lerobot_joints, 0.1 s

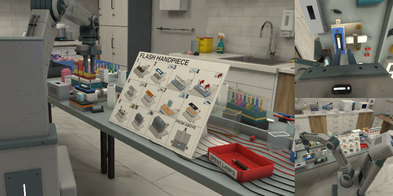R joints 29 25 -3 80 1 76 -53, 522 -278 149, 0 1 -100, 36 -93 0, 22. Torso joints 401. Base. Camera -893 -50 384, 91 -34 -25, -34 -94 2
{"j1.pos": 29.3, "j2.pos": 24.6, "j3.pos": -2.6, "j4.pos": 79.6, "j5.pos": 1.4, "j6.pos": 76.0, "j7.pos": -52.9, "grip.pos": 20, "t1.pos": 401.0, "forward.pos": 0.0, "left.pos": 0.0, "turn_left.pos": 0.0}

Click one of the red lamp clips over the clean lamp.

{"j1.pos": 34.5, "j2.pos": 29.9, "j3.pos": -3.5, "j4.pos": 70.1, "j5.pos": 2.0, "j6.pos": 80.4, "j7.pos": -58.7, "grip.pos": 33, "t1.pos": 400.9, "forward.pos": 0.0, "left.pos": 0.0, "turn_left.pos": 0.0}
